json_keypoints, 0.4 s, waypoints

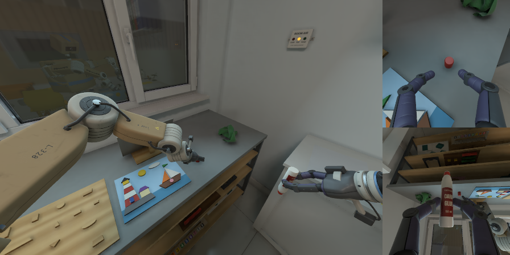R 443 -219 192, 51 48 -71, -68 73 0, 19, tips 0 -17 146, 0 18 146. L 586 127 61, 65 -9 -75, -6 -100 6, 47, tips 0 33 146, 0 -31 146. Base. Head 14 31. Camera 118 20 544, 82 21 -52, 25 -97 0
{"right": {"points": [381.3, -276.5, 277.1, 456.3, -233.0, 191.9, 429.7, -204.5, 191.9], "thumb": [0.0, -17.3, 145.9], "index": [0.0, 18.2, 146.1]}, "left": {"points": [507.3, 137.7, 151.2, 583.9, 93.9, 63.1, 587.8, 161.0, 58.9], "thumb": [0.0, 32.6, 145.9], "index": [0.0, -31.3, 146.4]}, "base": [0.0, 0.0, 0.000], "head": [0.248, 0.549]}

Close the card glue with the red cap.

{"right": {"points": [381.2, -276.3, 277.3, 450.9, -227.1, 192.1, 434.9, -209.9, 192.1], "thumb": [0.0, 3.9, 136.7], "index": [0.0, -13.6, 129.3]}, "left": {"points": [509.6, 130.4, 147.6, 586.1, 85.3, 60.0, 595.0, 152.4, 59.4], "thumb": [0.0, 33.1, 146.1], "index": [0.0, -31.8, 146.5]}, "base": [0.0, 0.1, 0.000]}
